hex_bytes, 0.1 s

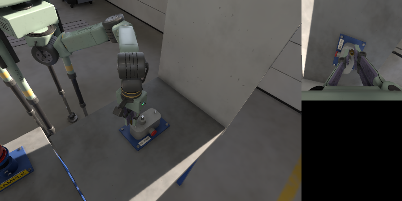R -32 533 379, 0 100 0, -88 0 48, 11. Base. Camera 1501, 5 74 67, 100 -7 0

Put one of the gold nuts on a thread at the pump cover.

7E77F686D8027FF7E6FEE800800800
